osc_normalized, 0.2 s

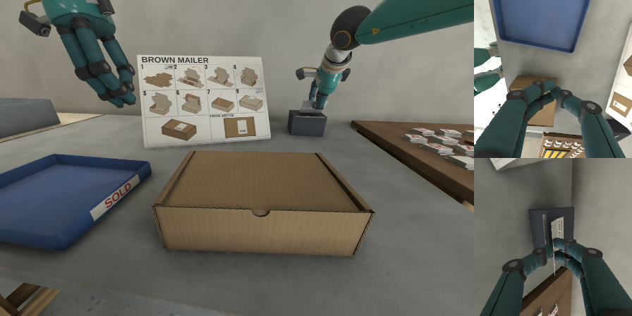R 786 -253 127, 70 -12 -71, 70 -12 70, 0, tips 0 -6 145, 12 7 146, -12 7 146. L 500 186 183, -1 -25 -97, 100 -3 -1, 0, tips 0 5 145, 12 -3 146, -12 -4 146. Base. Head 0 26. Camera 197 0 218, 90 0 -44, 0 -100 0

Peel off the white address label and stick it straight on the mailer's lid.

[-0.087, 0.050, 0.215, 0.000, 0.000, 0.000, 1.00, 0.000, 0.000, 0.000, 0.000, 0.000, 0.000, 0.000, 0.000, 0.000, 0.060, -0.040, -0.018, 0.000, 0.000, 0.000, 1.00, 0.000, 0.000, 0.000, 0.000, 0.000, 0.000, 0.000, 0.000, 0.000, 0.000, 0.000, 0.000, 0.000, 0.000]
